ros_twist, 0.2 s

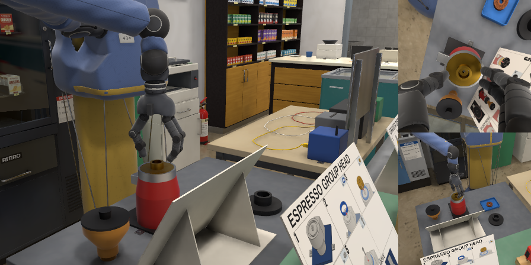R 727 -365 221, 0 0 -100, 87 49 0, 68, tips 0 -46 176, 15 45 178, -15 45 178. Base. Camera 1568 -1038 588, -68 68 -28, 71 71 0

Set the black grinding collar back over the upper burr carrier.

twist: {linear: {x: 0.078, y: 0.134, z: 0.075}, angular: {x: 0.02, y: -0.01, z: 1.71}}
gripper: {position: 0.071}
thumb: {thumb_x: 0.000, thumb_y: 0.000, thumb_z: 0.000}
index: {index_x: 0.000, index_y: 0.000, index_z: 0.000}
middle: {middle_x: 0.000, middle_y: 0.000, middle_z: 0.000}
cmd_vel: {linear: {x: 0.000, y: 0.001}, angular: {z: 0.00}}
